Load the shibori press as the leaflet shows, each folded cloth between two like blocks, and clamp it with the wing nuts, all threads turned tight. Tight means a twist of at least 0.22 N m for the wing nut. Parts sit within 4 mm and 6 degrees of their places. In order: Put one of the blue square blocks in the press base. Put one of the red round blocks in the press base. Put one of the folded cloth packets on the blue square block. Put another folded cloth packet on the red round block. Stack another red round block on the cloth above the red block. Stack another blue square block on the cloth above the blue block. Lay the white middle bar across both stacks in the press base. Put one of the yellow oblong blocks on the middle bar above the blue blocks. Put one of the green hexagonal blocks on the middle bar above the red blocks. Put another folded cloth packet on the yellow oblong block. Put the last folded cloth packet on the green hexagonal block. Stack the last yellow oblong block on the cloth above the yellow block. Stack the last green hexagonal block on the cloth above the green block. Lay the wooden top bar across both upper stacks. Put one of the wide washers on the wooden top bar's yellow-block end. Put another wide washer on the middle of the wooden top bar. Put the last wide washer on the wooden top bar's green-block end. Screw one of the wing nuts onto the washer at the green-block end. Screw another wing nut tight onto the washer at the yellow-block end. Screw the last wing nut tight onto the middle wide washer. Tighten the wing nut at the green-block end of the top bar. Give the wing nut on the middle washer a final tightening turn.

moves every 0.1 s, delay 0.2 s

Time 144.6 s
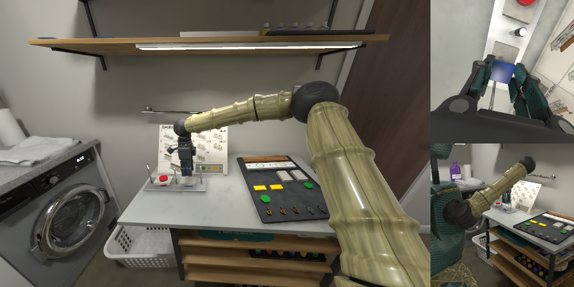C525 R466612404501600500501500600037e569518355

hold
hold
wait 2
R500507499
R500514499
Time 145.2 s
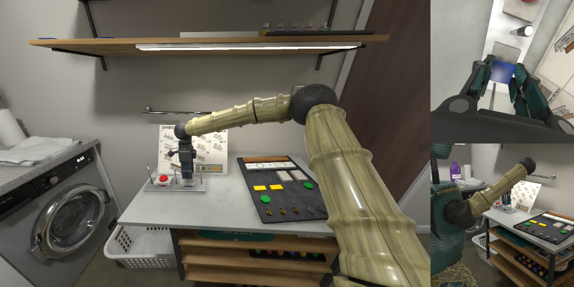C525 R466613404501600500501499600037e569519355

R500514499
R500510500
R500505500
hold
